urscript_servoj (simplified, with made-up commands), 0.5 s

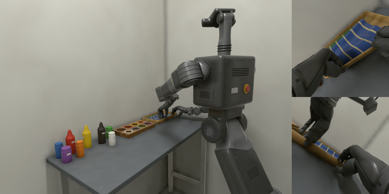R joints 27 36 -45 74 49 7 -3, 608 -208 33, 65 28 -70, 65 27 71, 19, tips 15 30 125, 21 64 125, 4 64 125, -13 65 122, -28 67 109. L joints 66 -11 -86 43 32 -72 83, 583 -74 32, -4 -1 -100, -94 -33 4, 3, tips 15 -34 125, 22 -51 126, 4 -52 126, -12 -51 121, -27 -49 109. Torso joints 392. Base. Camera -572 827 448, 84 -53 -16, -54 -84 -3
right: servoj([0.4741, 0.6364, -0.7940, 1.2891, 0.8514, 0.1241, -0.0449])
right: rq_move(203)
right: set_thumb([0.015, 0.030, 0.125])
right: set_index([0.021, 0.064, 0.125])
right: set_middle([0.004, 0.064, 0.125])
right: set_ring([-0.013, 0.065, 0.122])
right: set_little([-0.028, 0.067, 0.109])
left: servoj([1.1575, -0.1925, -1.4951, 0.7506, 0.5585, -1.2635, 1.4552])
left: rq_move(248)
left: set_thumb([0.015, -0.034, 0.125])
left: set_index([0.022, -0.051, 0.126])
left: set_middle([0.004, -0.052, 0.126])
left: set_ring([-0.012, -0.051, 0.121])
left: set_little([-0.027, -0.049, 0.109])
set_torso([0.392])
set_base([0.000, 0.000, 0.0000])

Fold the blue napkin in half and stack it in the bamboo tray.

right: servoj([0.4734, 0.6360, -0.7963, 1.2854, 0.8516, 0.1229, -0.0443])
right: rq_move(209)
right: set_index([0.020, 0.063, 0.125])
right: set_middle([0.004, 0.061, 0.124])
left: servoj([1.1679, -0.1874, -1.4868, 0.7676, 0.5630, -1.2797, 1.4511])
left: rq_move(255)
left: set_thumb([0.016, -0.043, 0.123])
left: set_index([0.021, -0.047, 0.125])
left: set_middle([0.004, -0.050, 0.125])
left: set_ring([-0.012, -0.050, 0.121])
set_base([0.000, 0.000, 0.0001])
